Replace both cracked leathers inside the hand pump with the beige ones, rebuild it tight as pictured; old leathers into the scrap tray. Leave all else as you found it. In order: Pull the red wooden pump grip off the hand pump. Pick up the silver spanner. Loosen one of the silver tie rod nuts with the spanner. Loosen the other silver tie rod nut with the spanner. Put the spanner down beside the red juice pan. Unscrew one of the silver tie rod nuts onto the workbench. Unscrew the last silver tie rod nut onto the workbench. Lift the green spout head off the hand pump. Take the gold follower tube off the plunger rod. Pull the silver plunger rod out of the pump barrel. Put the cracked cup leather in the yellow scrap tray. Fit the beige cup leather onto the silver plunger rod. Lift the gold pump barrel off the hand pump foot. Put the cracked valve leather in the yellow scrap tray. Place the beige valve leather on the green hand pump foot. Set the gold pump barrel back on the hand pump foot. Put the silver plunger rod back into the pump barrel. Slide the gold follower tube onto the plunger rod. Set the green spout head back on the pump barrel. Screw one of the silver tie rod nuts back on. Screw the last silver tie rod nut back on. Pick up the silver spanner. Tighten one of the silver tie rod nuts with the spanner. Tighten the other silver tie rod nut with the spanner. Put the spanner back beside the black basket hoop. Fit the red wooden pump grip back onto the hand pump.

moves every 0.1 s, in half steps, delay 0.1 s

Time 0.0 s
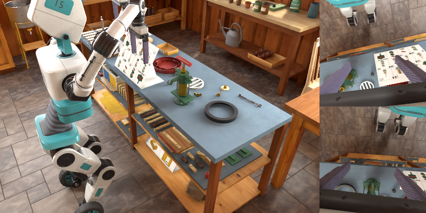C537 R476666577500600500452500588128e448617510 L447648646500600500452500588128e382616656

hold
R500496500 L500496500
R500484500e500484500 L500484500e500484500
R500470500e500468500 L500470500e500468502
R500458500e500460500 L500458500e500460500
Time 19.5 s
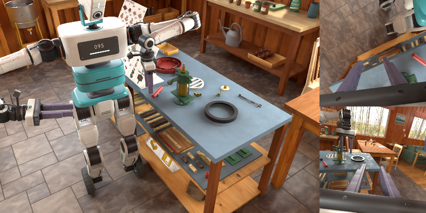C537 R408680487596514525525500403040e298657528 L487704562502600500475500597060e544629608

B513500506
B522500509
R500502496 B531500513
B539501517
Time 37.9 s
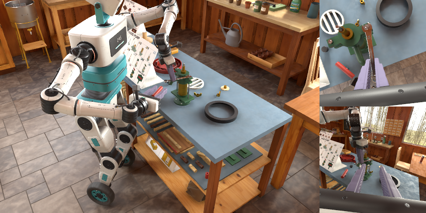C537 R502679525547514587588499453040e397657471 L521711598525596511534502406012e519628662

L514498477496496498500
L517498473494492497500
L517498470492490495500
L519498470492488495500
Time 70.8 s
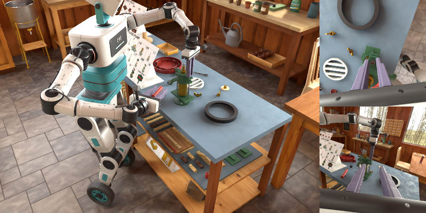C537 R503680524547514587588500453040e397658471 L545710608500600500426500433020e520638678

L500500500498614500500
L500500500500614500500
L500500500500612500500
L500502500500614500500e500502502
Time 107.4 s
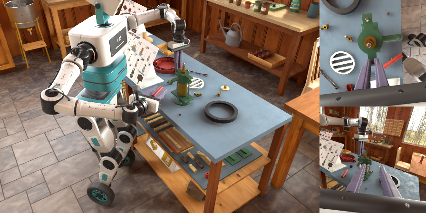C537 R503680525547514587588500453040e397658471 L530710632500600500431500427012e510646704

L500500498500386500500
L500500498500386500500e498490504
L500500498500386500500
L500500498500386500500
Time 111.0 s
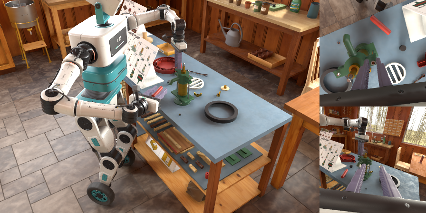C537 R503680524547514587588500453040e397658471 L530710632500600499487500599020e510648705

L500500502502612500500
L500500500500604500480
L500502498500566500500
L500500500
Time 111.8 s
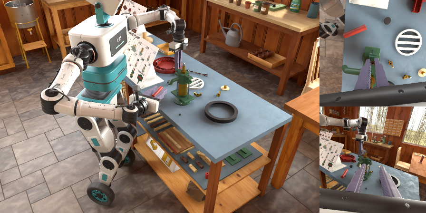C537 R503680525547514587588500453040e397657471 L530710632500600500565500576012e510649704

L500500500500452500500
L500500500500410500500e498490504
L500500498500390500500
L500500498498388500500
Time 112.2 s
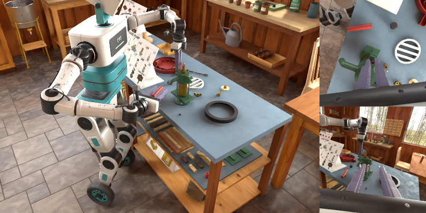C537 R503680525547514587588500453040e397658471 L530710632500600500523500597012e510647704

L500500498498388500500
L500500498500388500500
L500500498500388500500e500494500
L500500498498386500500
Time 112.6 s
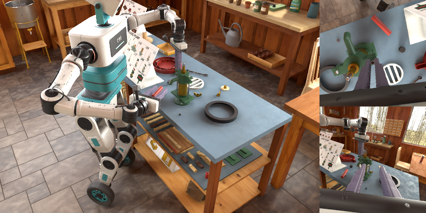C537 R503680525547514587588500453040e397658471 L530710632500600501450500587012e510648704

L500500498498386500500
L500500498498388500500
L500500498498388500500e498496504
L500500498498388500500
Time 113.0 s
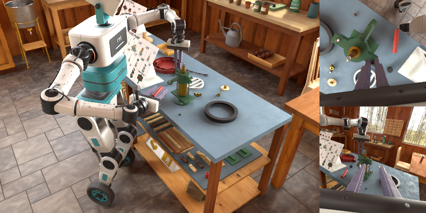C537 R503680525547514587588500453040e397658471 L530710632500600500402500518012e510647704

L500500498500388500500
L500500498500386500500
L500500498500386500500e500492498
L500500498498388500500
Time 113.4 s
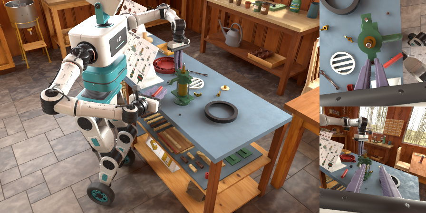C537 R503680525547514587588500453040e397658471 L530710632500600501430500428012e510646704

L500500498498388500500
L500500498500388500500
L500500498500388500500e500494500
L500500498500388500500
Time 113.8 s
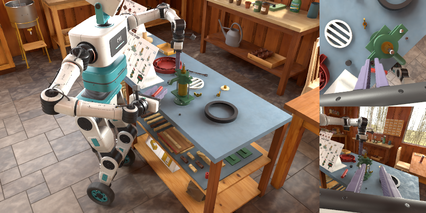C537 R503680525547514587588500453040e397658471 L530710632500600500498500400012e510646705

L500500498500388500500
L500498498500394500500
L500496500500434500500
L500494500
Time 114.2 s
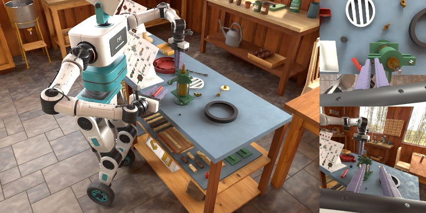C537 R503680524547514587588500453040e397658471 L530710632500600500577500437012e510645704

L500494500
L500498500500500500500
hold
hold
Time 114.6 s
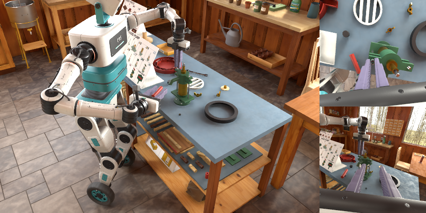C537 R503680524547514587588500453040e397658471 L530709632500600500580500440012e510645704

L503470508
L506446519e489474511
L514480540500504500500
L520532558500508500500
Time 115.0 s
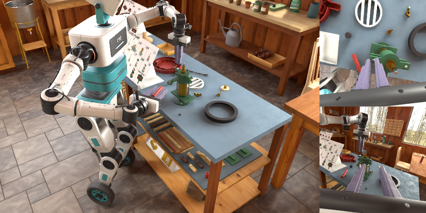C537 R502680524547514587588500453040e397658471 L531703637500600500579500438012e507642708

L522556558500510502500
L519556548502510500500
L514560538502508498500
L511568531
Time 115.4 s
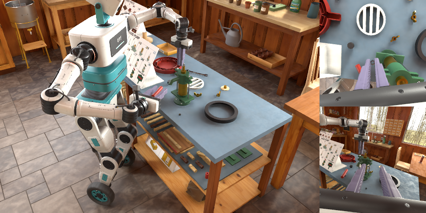C537 R503680524547514587588500453040e397658471 L535716648499600500574501433012e502648715

L509578527
L508586521
L507596515
L503606510e505524494
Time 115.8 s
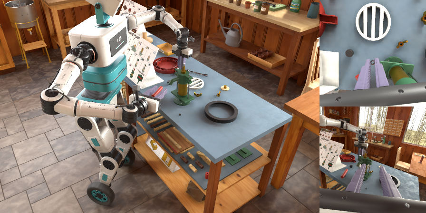C537 R503680524547514587588500453040e397658471 L537735653499600501574501433012e501654716

L501612506
L502604502
L500562500
L500518500
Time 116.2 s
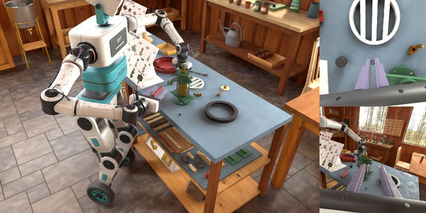C537 R503680524547514587588500453040e397658471 L537756654499600501574501433012e503660713

L500500500
hold
L500502500
L502520500
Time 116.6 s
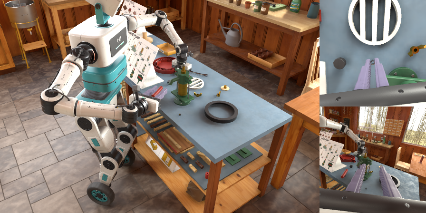C537 R503680524547514587588500453040e397658471 L537756654500600501574500433012e503660714

L502538500
L500536500
L500522500498502500512
L500510500
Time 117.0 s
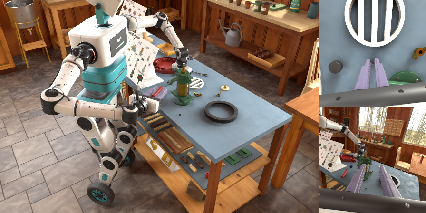C537 R503680524547514587588500453040e397658471 L538763654500600500574500432012e504663712

L500502500500500500500
hold
hold
hold
L500452500
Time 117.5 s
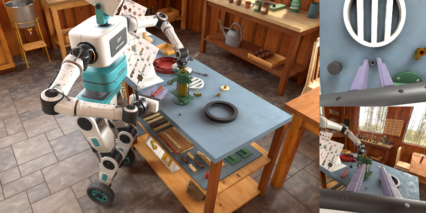C537 R503680524547514587588500453040e397658471 L538763654500600500574500432024e504663712

L500402498
L500380498e486458521
L498376496e490454515
L499380488
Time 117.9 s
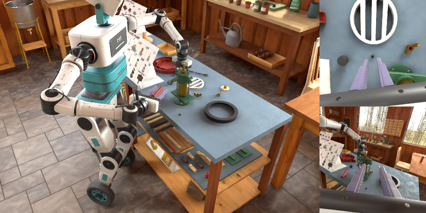C537 R503680524547514587588500453040e397658471 L538742653500600500574500432024e501654716

L500388480
L499400472
L498412462500498502540
L499424452500492502540
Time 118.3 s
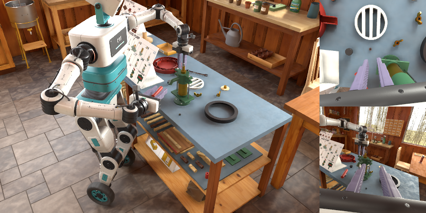C537 R503680525547514587588500453040e397658471 L537719648500600500574500433024e503648714

L499436444502484502540
L500450436502466500540
L499462426500450500532
L498476413498444500500e537474429
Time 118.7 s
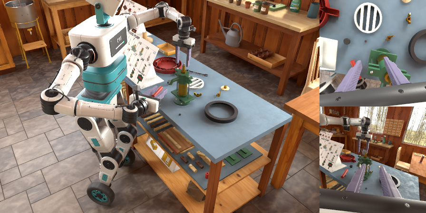C537 R503680524547514587588500453040e397658471 L538706635500600501586500448064e511643702

L499486411500446500500
L499492444500466500500
L500498482
hold
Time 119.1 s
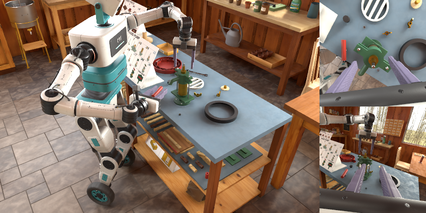C537 R503680524547514587588500453040e397658471 L537703620500600501597501478090e516640692

hold
hold
hold
L500500500
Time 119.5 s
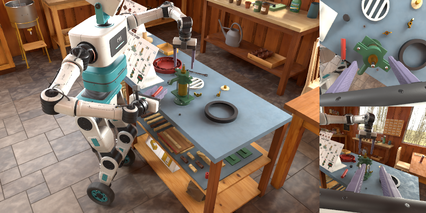C537 R503680524547514587588500453040e397658471 L537703620500600500597500477090e516640692

hold
hold
L500532500
L500562500
L502574500
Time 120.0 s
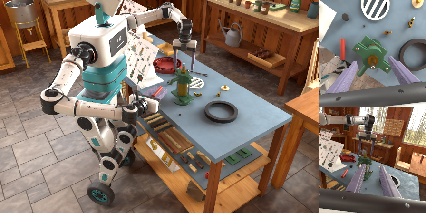C537 R503680524547514587588500453040e397658471 L537709620500600500597500477090e516643692

L502570498
L500554500
L500534500
L500516500
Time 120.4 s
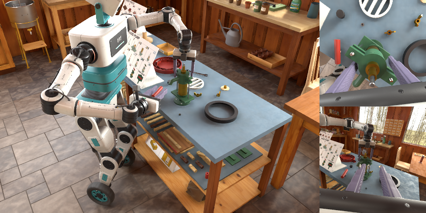C537 R503680525547514587588500453040e397658471 L538721620500600500597500477090e517648692

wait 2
L500500500500500500460
L500500500500500500460
L500500500500500500460
hold
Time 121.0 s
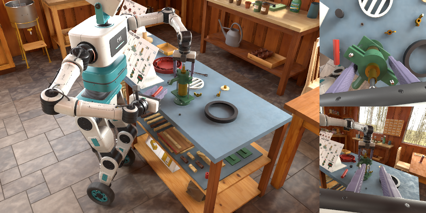C537 R503680524547514587588500453040e397658471 L538722620500600500597500477082e517648692

L500500500500500500460
L500500500500500500490
L500500500500500500490
L500500500500500500490
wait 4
L500454500
L500408500
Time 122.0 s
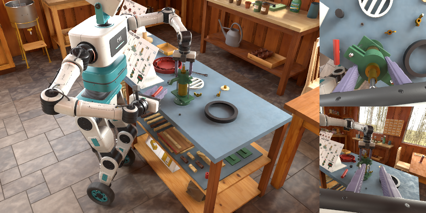C537 R503680524547514587588500453040e397658471 L538722620500600500597501477070e517648692

L500374498
L500374498e494446495
L500372498e493442493
L503378494e493448489
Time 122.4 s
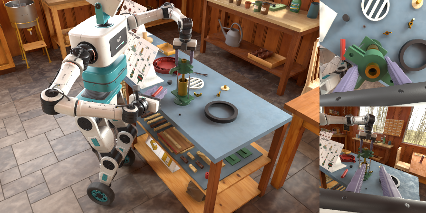C537 R503680525547514587588500453040e397658471 L538698620499600501597501477070e516637691

L504404482e501462474
L507436467e506472462
L514480443e513486445
L519518424e519504431
